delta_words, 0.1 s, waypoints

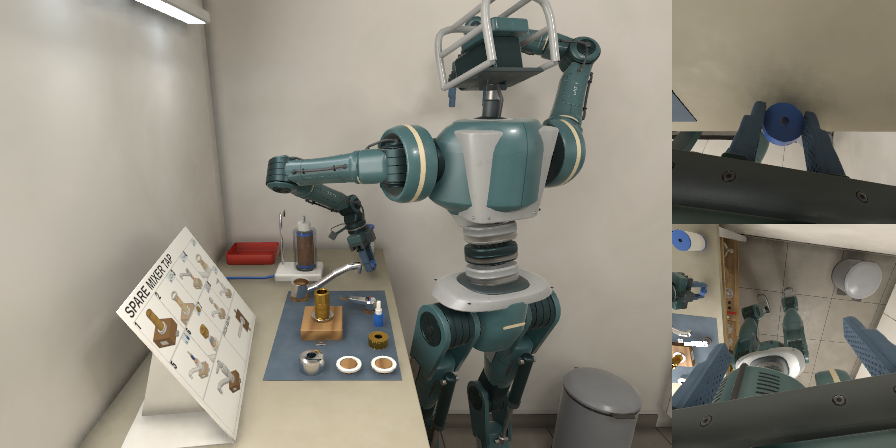R 411 37 1348, 0 100 0, 95 0 32, 110. L 103 539 1261, 33 94 -14, 36 1 93, 36. Base. Camera 570, -1 30 95, 100 2 0

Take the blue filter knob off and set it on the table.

R right 0 L left 7 up 2 tipaway 5 ccw 2 tipleft 16 close 36 B501500500
